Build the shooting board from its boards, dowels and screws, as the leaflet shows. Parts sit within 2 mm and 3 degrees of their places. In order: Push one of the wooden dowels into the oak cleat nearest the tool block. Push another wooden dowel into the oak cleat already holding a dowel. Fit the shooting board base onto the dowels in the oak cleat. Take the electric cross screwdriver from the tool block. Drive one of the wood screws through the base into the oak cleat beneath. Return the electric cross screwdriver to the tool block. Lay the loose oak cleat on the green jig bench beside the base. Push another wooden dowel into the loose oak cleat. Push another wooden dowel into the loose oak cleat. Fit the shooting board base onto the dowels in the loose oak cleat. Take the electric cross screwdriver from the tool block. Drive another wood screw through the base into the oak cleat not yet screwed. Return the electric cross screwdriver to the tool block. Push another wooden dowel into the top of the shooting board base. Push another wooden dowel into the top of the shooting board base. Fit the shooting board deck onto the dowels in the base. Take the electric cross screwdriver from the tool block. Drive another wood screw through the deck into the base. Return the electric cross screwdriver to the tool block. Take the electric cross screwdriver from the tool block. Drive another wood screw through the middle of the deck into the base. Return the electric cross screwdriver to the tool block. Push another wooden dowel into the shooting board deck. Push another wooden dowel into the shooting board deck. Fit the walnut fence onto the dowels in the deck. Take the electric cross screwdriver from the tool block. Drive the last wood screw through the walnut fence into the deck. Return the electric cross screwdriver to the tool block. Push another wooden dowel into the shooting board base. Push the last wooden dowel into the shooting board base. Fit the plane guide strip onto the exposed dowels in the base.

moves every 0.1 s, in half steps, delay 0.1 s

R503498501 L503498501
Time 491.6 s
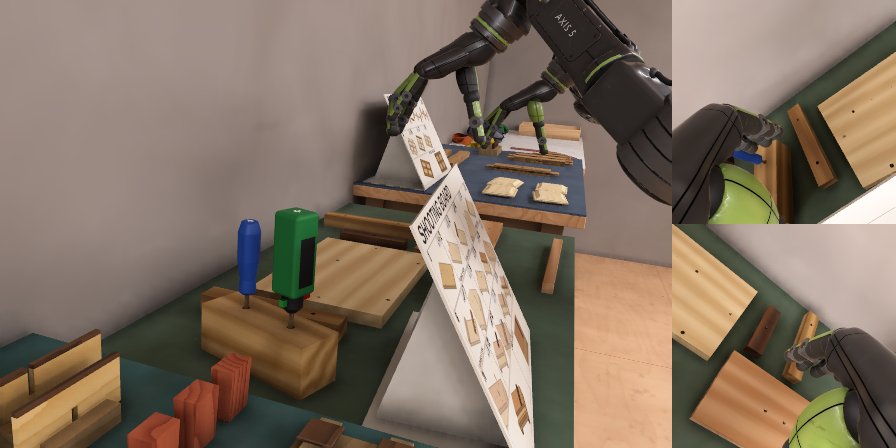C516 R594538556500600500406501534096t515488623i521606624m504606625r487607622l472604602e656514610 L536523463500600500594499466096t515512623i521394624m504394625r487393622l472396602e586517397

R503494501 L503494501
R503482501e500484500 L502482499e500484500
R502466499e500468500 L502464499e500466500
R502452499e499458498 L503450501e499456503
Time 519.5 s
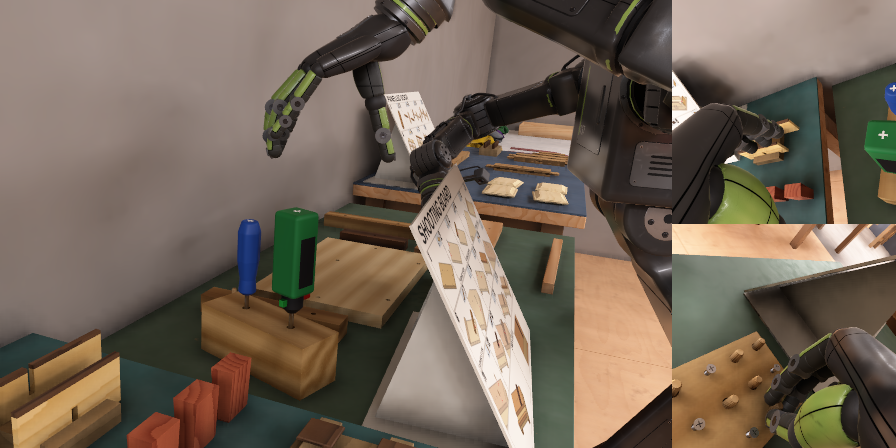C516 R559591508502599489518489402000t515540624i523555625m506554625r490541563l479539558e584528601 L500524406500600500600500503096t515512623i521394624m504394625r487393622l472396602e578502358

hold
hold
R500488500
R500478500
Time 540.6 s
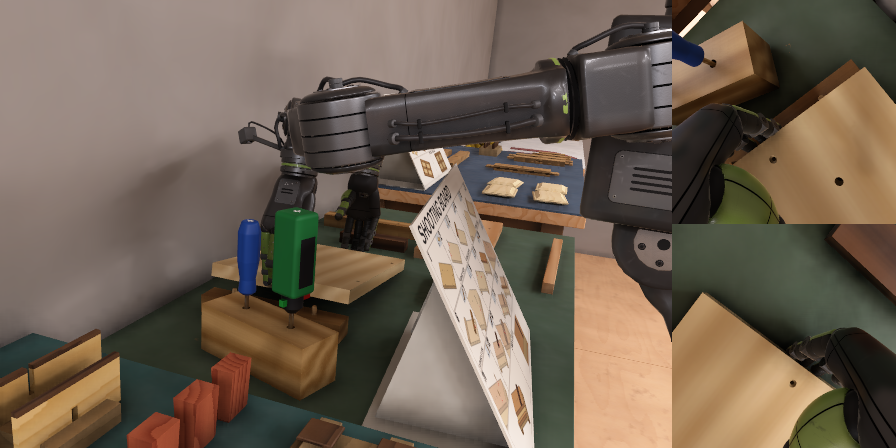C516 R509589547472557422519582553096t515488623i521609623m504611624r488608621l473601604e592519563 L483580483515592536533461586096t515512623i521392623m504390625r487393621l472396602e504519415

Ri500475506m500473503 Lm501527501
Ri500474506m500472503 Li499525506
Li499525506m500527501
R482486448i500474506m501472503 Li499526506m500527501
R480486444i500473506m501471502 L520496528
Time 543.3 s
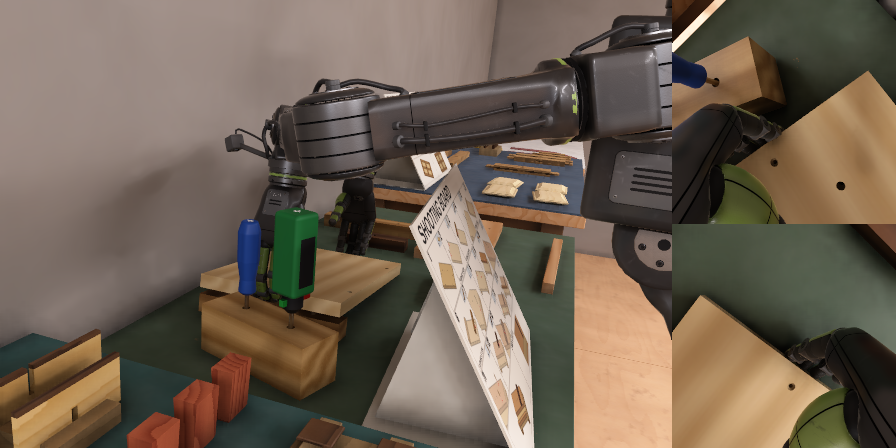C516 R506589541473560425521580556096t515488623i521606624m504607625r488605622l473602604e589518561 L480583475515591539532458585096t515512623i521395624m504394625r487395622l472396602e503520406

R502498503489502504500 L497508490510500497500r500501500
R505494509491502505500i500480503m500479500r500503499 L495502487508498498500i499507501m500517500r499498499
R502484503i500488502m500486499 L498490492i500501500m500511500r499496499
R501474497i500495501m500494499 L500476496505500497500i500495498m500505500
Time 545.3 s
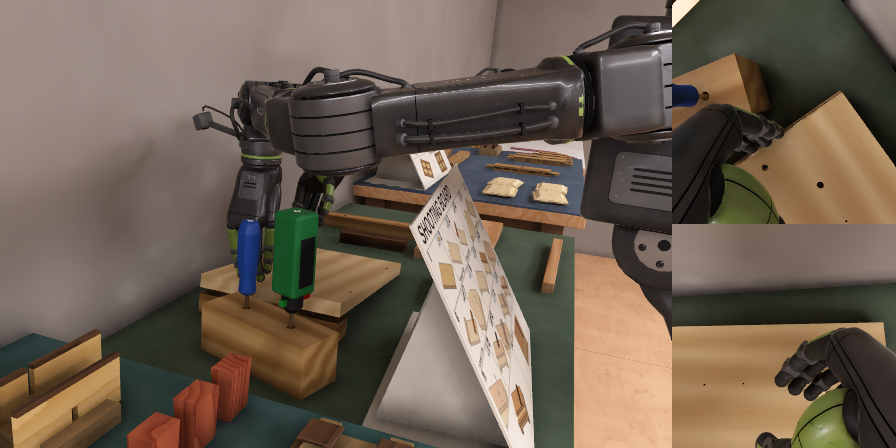C516 R494571517505571430431554549044t515518624i521577625m504577625r488579622l473580609e584514558 L472574477521580556527440576096t515512623i521395624m504394625r487393622l472396602e502517400

R499506425518446531500e484508484 L490494510510500497500
R501506424516448532500e480512481 L491496509510500497500
R502508426515448531500 L490494508510500497500
R502506426516446532500 L490494508510500497500
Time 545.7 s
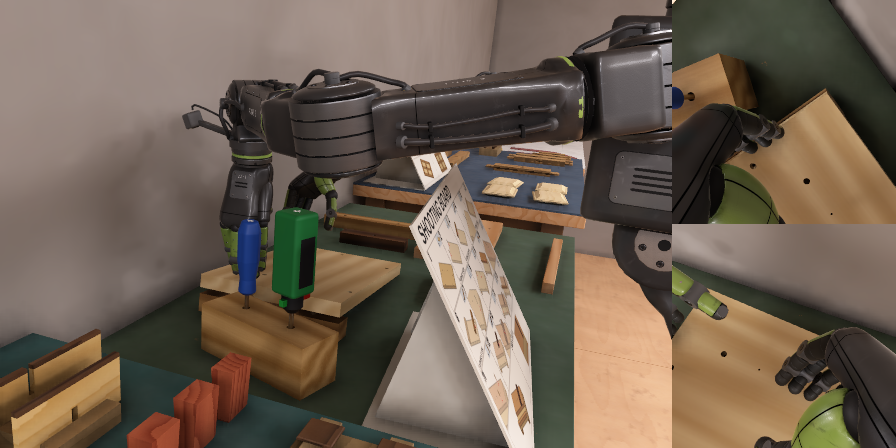C516 R494573501513581443407530521047t515516624i521578625m504578625r488579622l473580609e581516555 L470573479522576561526435571096t515512623i521395624m504394625r487393622l472396602e502518400

R502506426518448531500 L491494509510500497500
R502506426517448530500 L491494509510500497500
R503506427515448531500 L490494510508500498500
R504506425516446532500 L490496510508500498500
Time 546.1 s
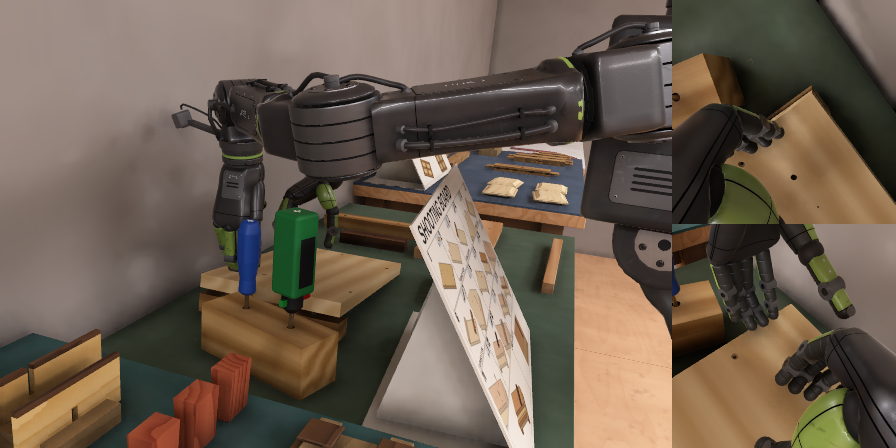C516 R494576484512591461402504479047t515516624i521578625m504578625r488579622l473580609e575520548 L467572481524570567524429566096t515512623i521395624m504394625r487393622l472396602e502519401

R505508426518448531500e476514465 L491496509510500497500
R505506426518448531500e474510462 L492498507510500497500
R505508426515446531500e475514459 L494504506
R505508431514450529500e476518456 L497508504503500498500
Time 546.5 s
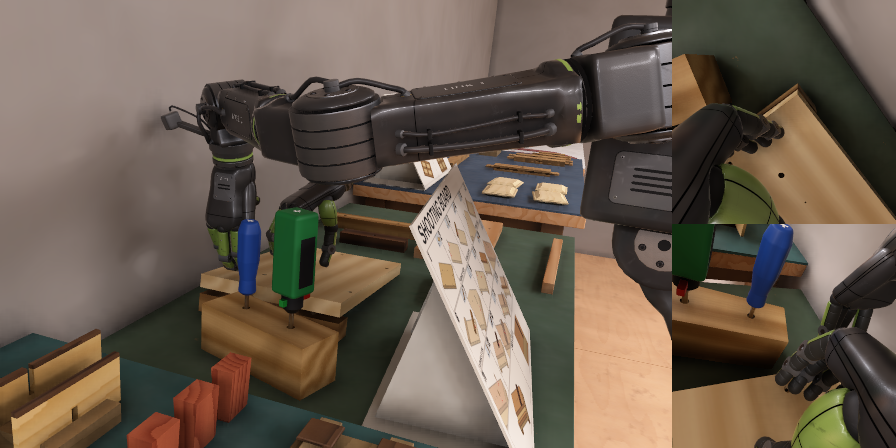C516 R494577470503597474416488446047t515516624i521578625m504578625r488579622l473580609e571522543 L465571483526565571522424562096t515512623i521395624m504394625r487393622l472396602e502519402

R506508442515456526500 L502510503
R504508459511470519500 L502506503
R504518479503484510500 L504506503
R503524494500494504500 L504506500
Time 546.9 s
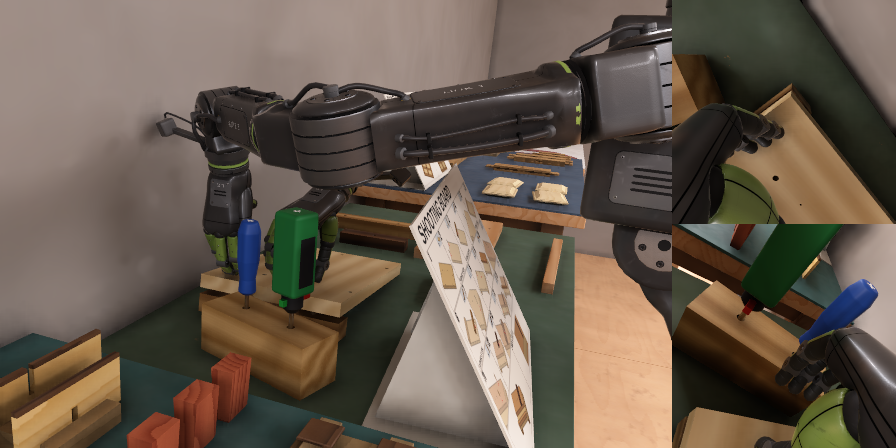C516 R494580457491598483441481421047t515516624i521578625m504578625r488579622l473580609e567526534 L464574484527564572522423560096t515512623i521395624m504394625r487393622l472396602e503521403

R504520500 L503510498
R504518500 L504514495
R504520503502500499500 L503518494i500498499
R504524503 L502522495497500499500
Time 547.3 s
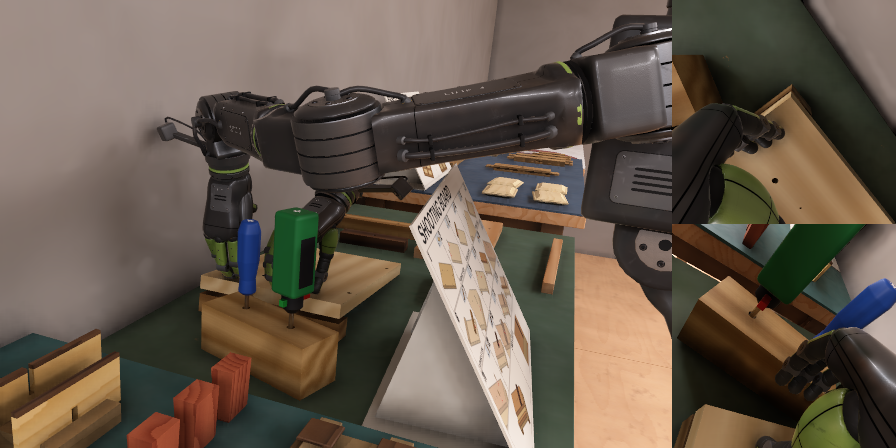C516 R494583456490598483443480420046t514517624i521578625m504578625r488579622l473580609e568528533 L464575483526564572522423560096t515512623i522396625m504395625r487394622l472396602e503522403

R505528502t501498501 L502526495i499496499m499497500r500498499
R505532502 L504528495i499494498m499495500
R504538503t501496501 L504532495498498497500i499492497m499493499r500496498
R503540501499500498500 L503534494i499491497m499492499r500495498
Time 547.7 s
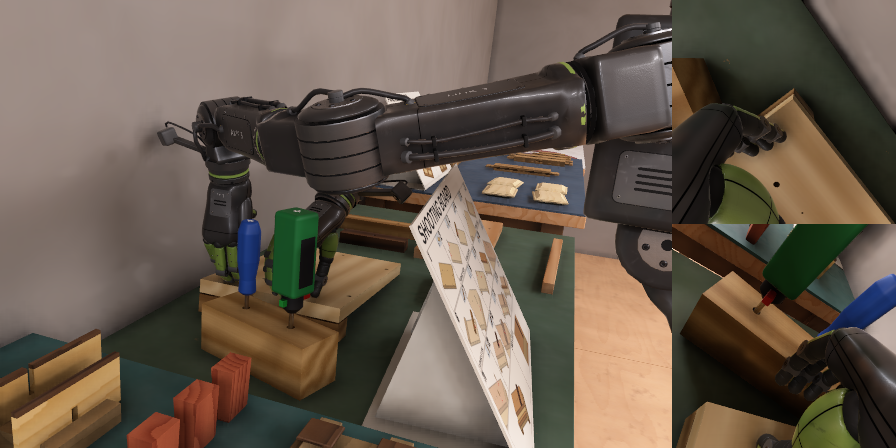C516 R494585456490598484443481420044t515519624i521578625m504578625r488579622l473580609e567529532 L464577483526565571523424561096t515512623i522400626m504398626r488397623l472396602e503522403

R504540500t501494501 L505534493i499489496m499491499r500494498
R504542500499500498500 L505536493i499487495m499490498r500493498
Rt501493502 Li498486495m499488498
Rt501492502 Li498485494m499487498r500492498
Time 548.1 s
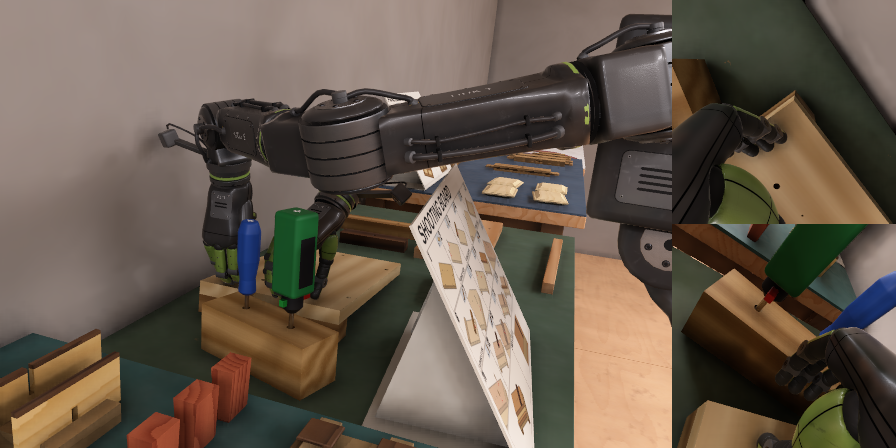C516 R494586456491598484443482420043t515519623i521578625m504578625r488579622l473580609e567530531 L464578482525566571523425562096t515512623i522401626m504399626r488397622l472396602e503523404

Rt501491502 Li498483493m499486497r499491498
Li498483493m499485497r499490498
Rt502490502 Li498484494m498484497r499490498
Rt502489502 Lm498484497r499489497
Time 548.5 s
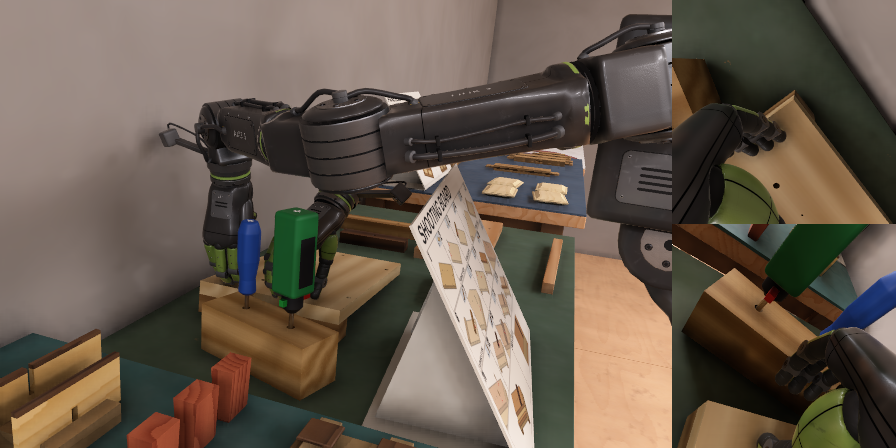C516 R494586456491598485443482420043t514519623i521578625m504578625r488579622l473580609e567530531 L464578483525566570523425562096t515512623i522399625m504398626r488396622l472396602e503523404

R504532503 L502528492t500490502i499508500m499506500r500507499l500508504
R503514501t502488502 L502510492500498496500t500489501i499511500m500509499r500510499l500509505
R508490514500506500500t502487502 L505476488501504502500t500486501i499511500m500510500r500511500
R518462545500516500500e520464556 L505422481500518512500t500489500i500504500m500504500r500511500l501507503e490460466
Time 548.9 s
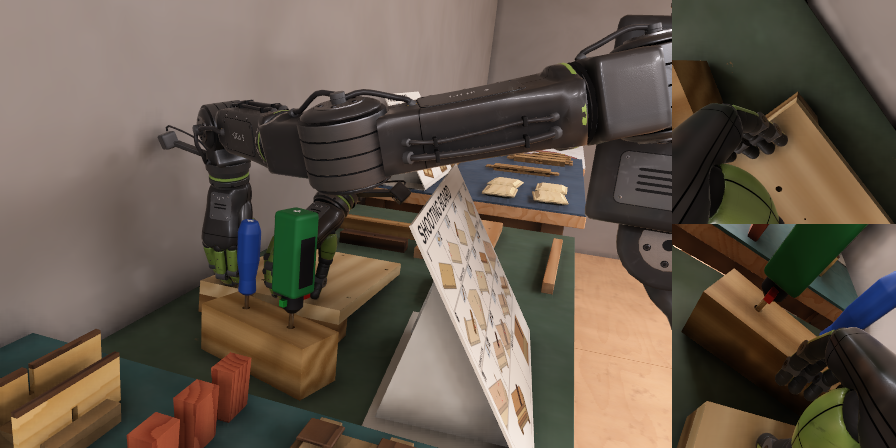C516 R494585456492599485443483420046t515516625i521578625m504578625r488579622l473580609e567528533 L464579481526567569522426564080t515502625i521408625m504406625r488404621l472403606e503522402

R529446577498526501500t500496500e532452578 L511390466494534522500t500496500i500504500m500505500r500505500l501507503
R539460602499532498500t499506499 L518386454487548530500t500496500m500505500r500504500l500504501
R540480613498536497500t499508499 L518396446485558534500t500490500i500505500m500503500l500503501
R537488615500538496500t499506499 L513400442485560534500t500498500i500501500m500502500
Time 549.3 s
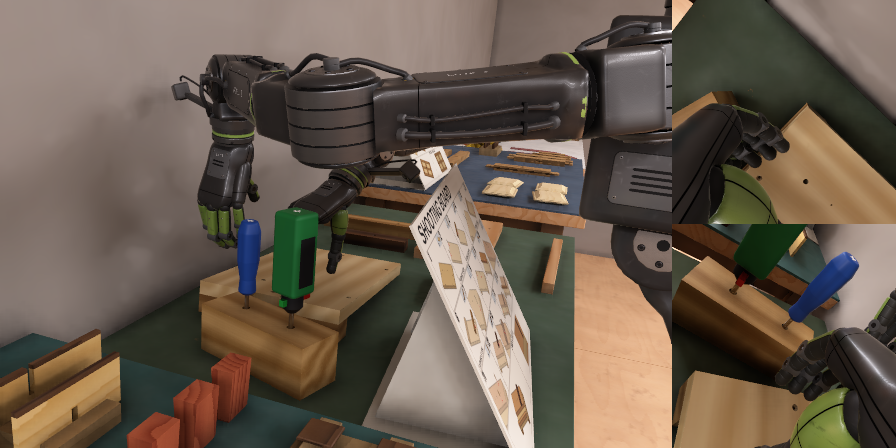C516 R498578471491599487430484430053t516509626i521578625m504578625r488579622l473580609e574521546 L465560475530575559547434559068t515495625i521413626m504411626r488411621l473410609e502513395

R534490614502538495500 L515410441485560534500t500486499i500508500m500505499
R535490616502538495500e570486559 L526422435485560534500t500504500i500499500m500501500
R537490615500538496500e570486552 L539440430485560534500
R537488615501538497500e571488545 L551462423485560534500
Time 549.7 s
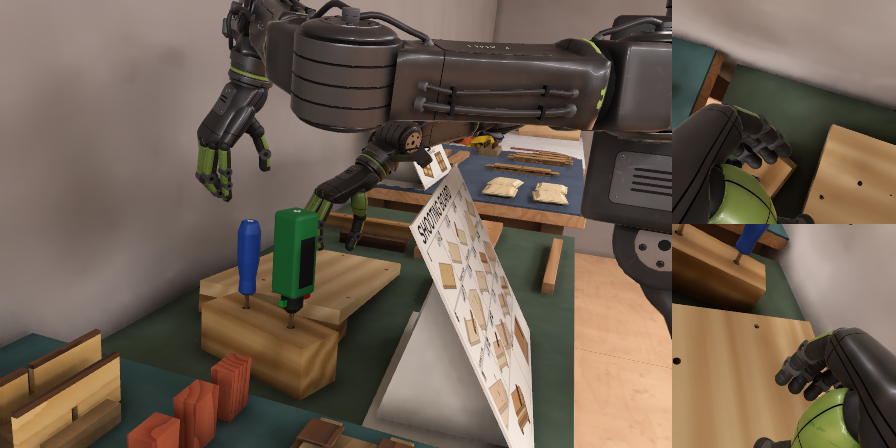C516 R506576499491599490411487456047t515515625i521578625m504578625r488579622l473580609e593518564 L470540459530590532586460531057t515488625i521416626m504415625r488412622l473411609e504502378

R538488614503536496500 L559480421485560534500
R542492612502536495500 L564494418484560532500
R549492608502538495500 L565498420484558532500
R561490601502538495500 L562500426486552528500
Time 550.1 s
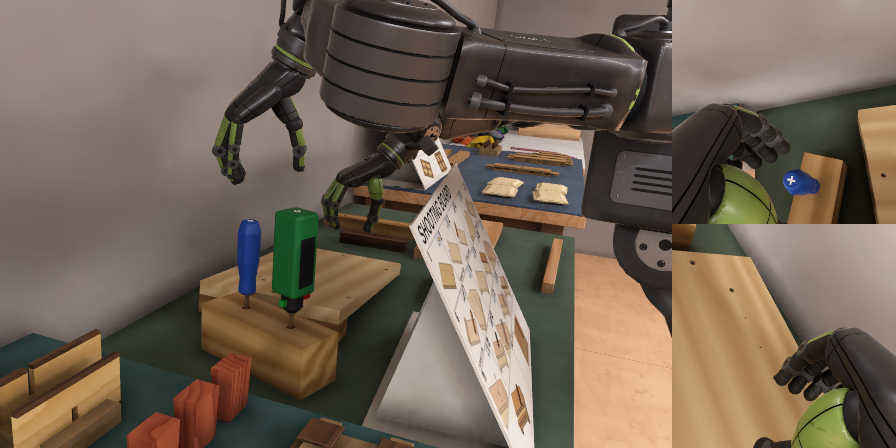C516 R513574521491599493403490479047t515515625i521578625m504578625r488579622l473580609e605517570 L480537443517598513599483498064t515493625i521414626m504414626r488412622l473411609e511501362

R573488594502538495500e584482524 L551502439488542523500
R581488588500538496500e589480519 L535506460493528516500
R587490586500538496500e592482513 L520508478495516507500
R588492584502536495500
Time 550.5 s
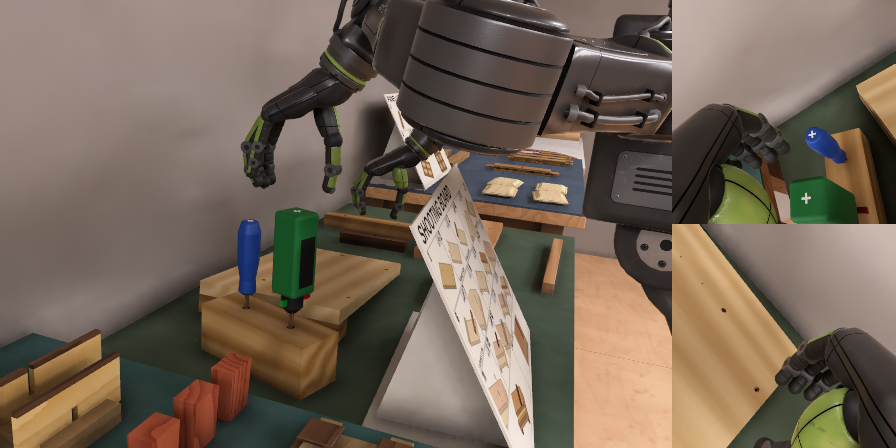C516 R530572544493600496401494511047t515515625i521578625m504578625r488579622l473580609e629513576 L490538429501600501594500467064t515493625i521414626m504414626r488412622l473411609e525502344

R587490582502536495500 L502500499500502500500
R586490580502536495500
R589490581502538495500
R590490583502538495500
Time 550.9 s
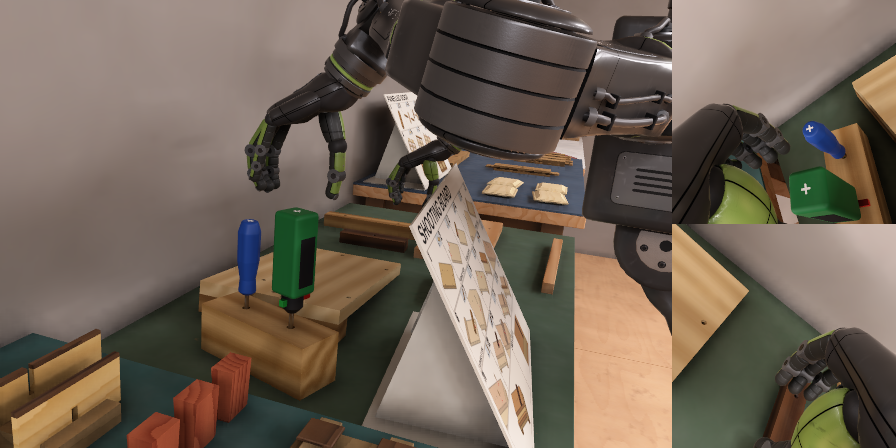C516 R546570560496600498406497535047t515515625i521578625m504578625r488579622l473580609e644510576 L490538428500600500594500465064t515493625i521414626m504414626r488412622l473411609e526502344

R585490578500534496500
R577490572501532497500
R563492559501528497500
R546494541501520497500
